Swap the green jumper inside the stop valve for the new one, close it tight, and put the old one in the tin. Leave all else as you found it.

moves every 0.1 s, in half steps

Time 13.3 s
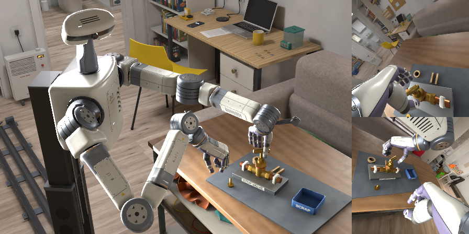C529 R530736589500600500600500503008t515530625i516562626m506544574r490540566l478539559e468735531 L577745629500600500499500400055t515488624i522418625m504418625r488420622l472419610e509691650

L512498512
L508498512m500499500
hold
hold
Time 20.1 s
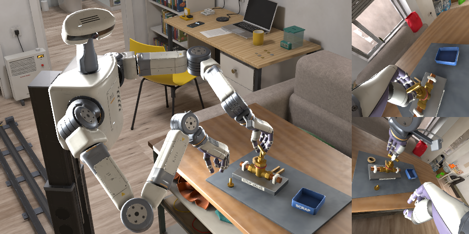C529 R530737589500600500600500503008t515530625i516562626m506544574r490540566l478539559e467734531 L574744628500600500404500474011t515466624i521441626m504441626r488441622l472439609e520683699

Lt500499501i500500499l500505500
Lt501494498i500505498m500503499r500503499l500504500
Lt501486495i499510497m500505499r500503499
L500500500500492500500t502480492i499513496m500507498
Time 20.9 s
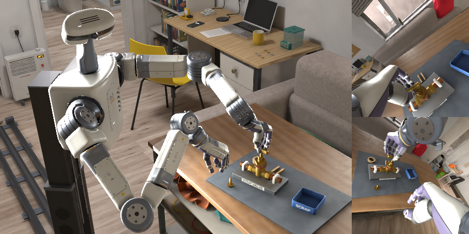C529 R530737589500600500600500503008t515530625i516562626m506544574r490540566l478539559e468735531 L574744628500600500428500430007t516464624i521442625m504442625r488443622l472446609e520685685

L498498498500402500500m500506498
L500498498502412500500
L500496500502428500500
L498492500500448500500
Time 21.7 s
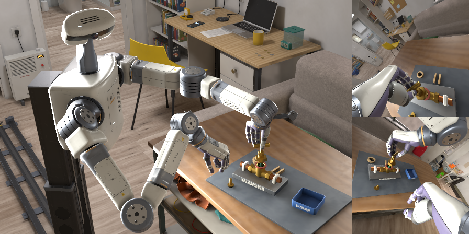C529 R530736589500600500600500503008t515530625i516562626m506544574r490540566l478539559e467735531 L574737628500600500498500400007t516464624i521442625m504443625r488444622l472447609e513686659

R504500503 L519450528500518500500e517464542
R514502511 L529472542500528500500e521470567
R530504528 L536492551500534500500
R547508545 L537500555500536500500
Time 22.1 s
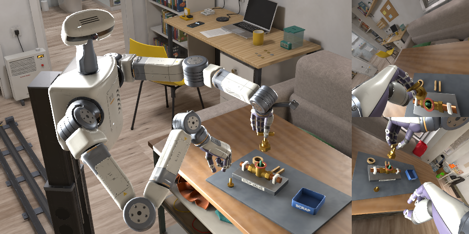C529 R533737591500600500600500503008t515530625i516562626m506544574r490540566l478539559e470735533 L579730636500600501480501402007t516464624i521442625m504443625r488444621l472447609e517681671

R563510560 L539500556500536500500
R571512567 L537500553500536500500
R575514568 L536498551500536500500
R577514570 L535498553500536500500
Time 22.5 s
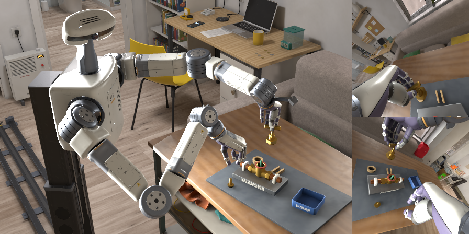C529 R548740605499600500600501503008t515530625i516562626m506544574r490540566l478539559e481734546 L588730647500600501455501411007t516464624i521442625m504443625r488444621l472447609e519680686

R579512573 L537498553498536500500
R579512573 L537500553498536500500
R573518568 L537500553500536500500e495494560
R566528561 L535500553500536500500e494490558
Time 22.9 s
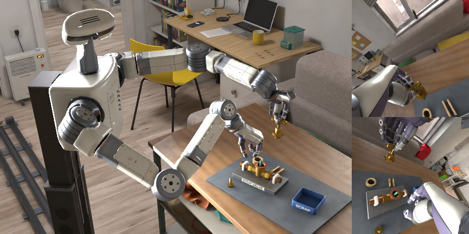C529 R564743620499600500600501503008t515530625i516563626m506544574r490540566l478539559e491729562 L596731659500600500433500426007t516464624i521442625m504443625r488444621l472447609e519679699

R554532548 L535498553500536500500
R537534533 L536498551500534500500
R521528520 L532496546500530498500
R510520510 L524498537498524498500t499481493
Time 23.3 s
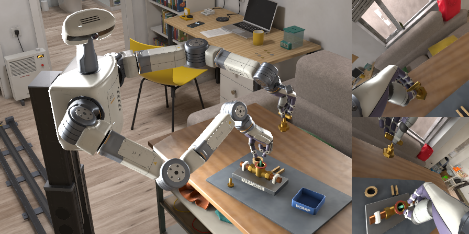C529 R573749628499600500600501503008t515530625i516563626m506544574r490540566l478539559e493728571 L603730670500600501416500445007t516464624i521442625m504443625r488444621l472447609e518679710

R505510505 L515498521498516500500
L506498509500508500500
hold
hold
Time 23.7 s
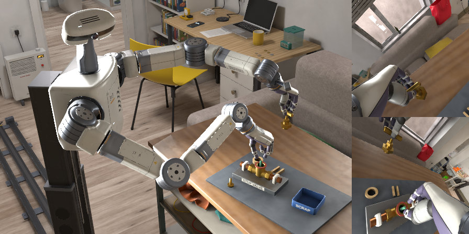C529 R574751628500600500600500503008t515530625i516563626m506544574r490540566l478539559e493728572 L606730673500600500412500452007t515464624i521442625m504443625r488444621l472447609e517679712

hold
hold
R500512498
R500526498
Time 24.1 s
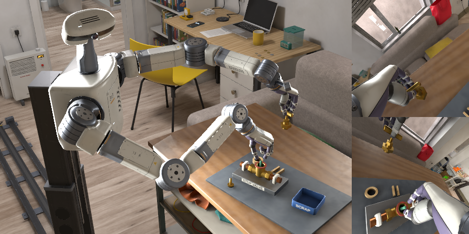C529 R574752628500600500600500503008t515530625i516563626m506544574r490540566l478539559e493728571 L606730673500600500412500452007t515464624i521442625m504443625r488444621l472447609e517679712

R500532498
R502528498
R500518500
hold
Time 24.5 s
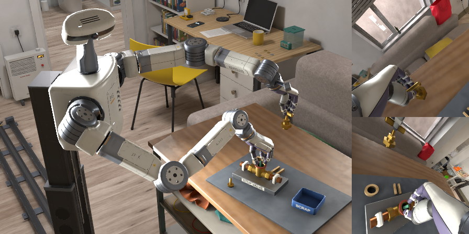C529 R574757628500600500600500503008t515530625i516563626m506544574r490540566l478539559e491731572 L606730673500600500412500452007t515464624i521442625m504443625r488444621l472447609e517679712

hold
Rt500507500i500495500
hold
Rt500507500i500494500
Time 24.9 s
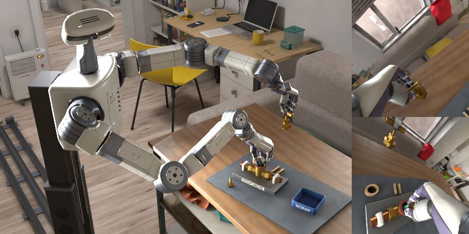C529 R574757628500600500600500503000t515536625i516558626m506544574r490540566l478539559e491731572 L606730673500600500412500452007t515464624i521442625m504443625r488444621l472447609e517679712

Rt500506500i501494500
Rt500501500 Lt499482493m500506496
Rt501505498i501495498m500500499r500500499
R500498500t501506498m500500497r500500497l500500498
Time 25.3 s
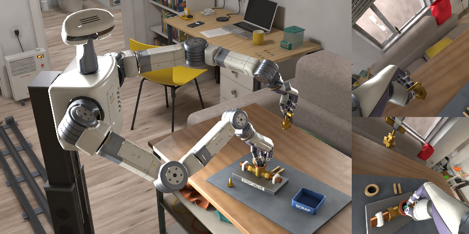C529 R574757628500600500600500503000t515537625i516556626m506544573r490540565l478539559e491731572 L606730673500600500412500452007t515464624i521442625m503443624r488444621l472447609e517679712

R500492500t501510497i501494498
R500482500t501508498m500500497r500500497l501500497
R500472500i501492498m500500497r500501498l501501498
R503468496e509482494
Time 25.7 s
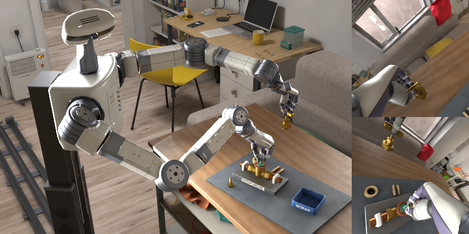C529 R574753628500600500600500503000t515538625i516557626m506544569r490541562l479540556e492729572 L606730673500600500412500452007t515464624i521442625m503443624r488444621l472447609e517679712

R513468484500500498500
R526472466501500496500
R544484447501500492500
R557496429500500490500
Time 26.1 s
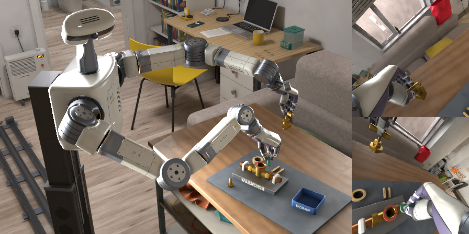C529 R582748619504600500600496503000t515538625i516556626m506544569r490541562l479540556e494726568 L605730673500600500412500452007t515464624i521442625m503443624r488444621l472447609e517679712

R563506422500500490500
R562512424500500490500
R562524424500500490500
R560532427502500488500
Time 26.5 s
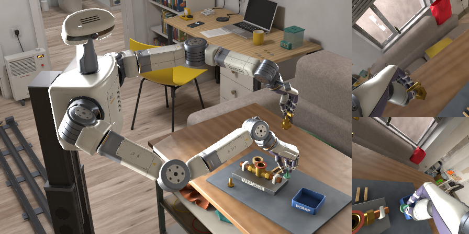C529 R595752603511599500599489503000t515538625i516556626m506544569r490541562l479540556e494723563 L606730673500600500412500452007t515464624i521442625m503443624r488444621l472447609e517679712

R554536434502500490500
R545536443499500492500 Lt498482494i500513495m501506498
R534528457499500492500
R524522470
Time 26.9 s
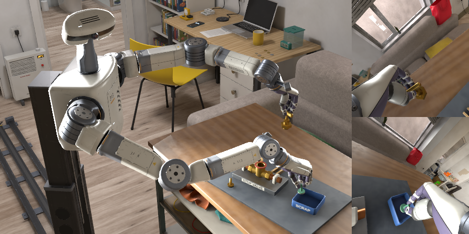C529 R604759592516599501599484504000t515538625i516556626m506544569r490541562l479540556e495722563 L606730673500600500412500452007t515465624i522443625m504443625r488443621l472447609e517679712

R515512484
R508508491500500498500 Lt499481493i499511496r500502499
hold
hold
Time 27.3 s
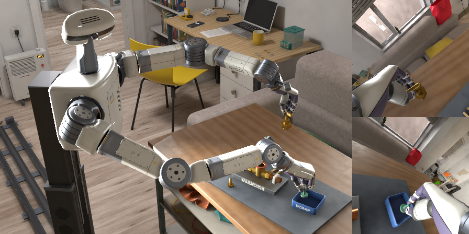C529 R606760590517599501598483504000t515538625i516556626m506544569r490541562l479540556e495722563 L606730673500600500412500452007t515465624i522444625m504443625r488443621l472447609e517679712

hold
R500512500
R500526500
R500536500498500500500
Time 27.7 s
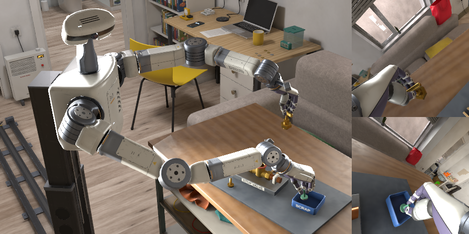C529 R606764590517599501598483503000t515538625i516556626m506544569r490541562l479540556e495722564 L606730673500600500412500452007t515465624i522444625m504443625r488443621l472447609e517679712

R500538500
R500528502
R500516500t501506499i501494499r500500499l500500499
R500506500t500502500i500498500l500500499
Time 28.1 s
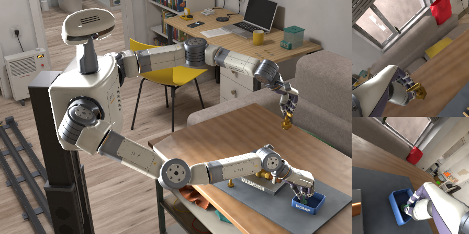C529 R606769590517598500598483504000t515538625i516557627m506544569r490541561l479540555e494724566 L606730673500600500412500452007t515465624i522444625m504443625r488443621l472447609e517679712

Rt500499500i500501500r500500501l500500501
R498500500t500497499i500503499r500500501l500500501
Rt500495499i499505499
Rt500493499i499507499m500500502r500500502l500500501
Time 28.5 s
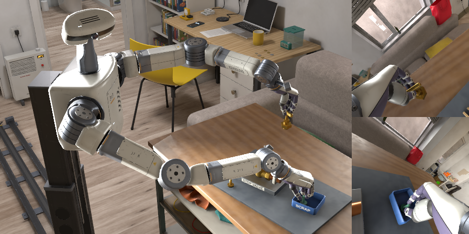C529 R606769590517598500598483504003t515534624i516560626m506544569r490541562l478540556e494724565 L606730673500600500412500452007t515465624i522444625m504443625r488443621l472447609e517679712

Rt500496500i499504500m500499503l500500502
Rm500499504r500500502
R500498500t500499500m500500502r500500502
R500486500m500500502l500499501 Lt500481493
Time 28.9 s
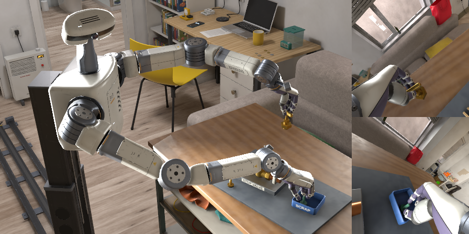C529 R606769590517598500598483504008t515530624i515563626m506543573r490541565l478540558e494724565 L606730673500600500412500452007t515465624i522444625m504443625r488443621l472447609e517679712

R500470500502500502500
R498450500501500506500r500499501
R491438505499500508500l501500501e511472486
R462450522499500508500l501500501
